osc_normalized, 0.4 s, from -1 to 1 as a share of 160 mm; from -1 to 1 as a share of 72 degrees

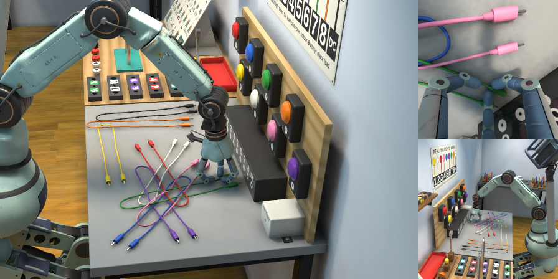R 532 -120 3, 12 3 -99, 97 23 12, 19, tips 0 -22 131, 13 8 135, -13 8 135. Base. Camera 202 -1495 988, 18 84 -52, 98 -19 4

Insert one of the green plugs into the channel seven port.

[0.000, 0.000, 0.000, 0.000, 0.000, 0.000, 1.00, 0.000, 0.000, 0.000, -0.080, -0.046, -0.035, 0.079, -0.045, -0.035, 0.000, 0.000, 0.000]
